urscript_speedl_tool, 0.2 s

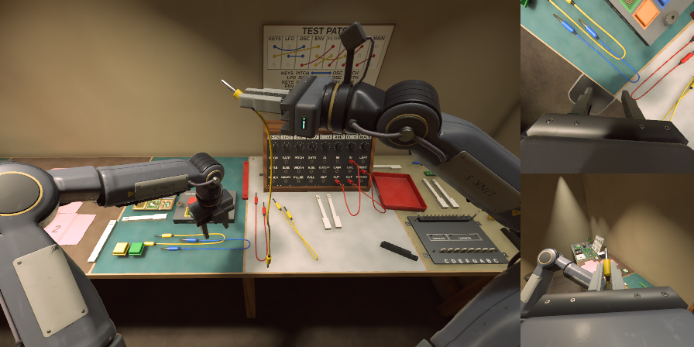R -17 163 362, -91 9 42, 42 0 91, 12. L -132 586 403, -2 100 -4, 81 3 58, 53. Base. Head 0 42. Camera 745, 0 67 74, 100 0 0

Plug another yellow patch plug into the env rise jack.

speedl(in_tool([0.004, -0.059, 0.056, 0.00, 0.00, 0.00]), a=5) # right
rq_move(255) # right
speedl(in_tool([-0.052, 0.036, 0.034, -0.08, -0.57, -0.39]), a=5) # left
rq_move(123) # left
set_base([0.000, 0.000, 0.00])
set_head([0.00, 0.00])
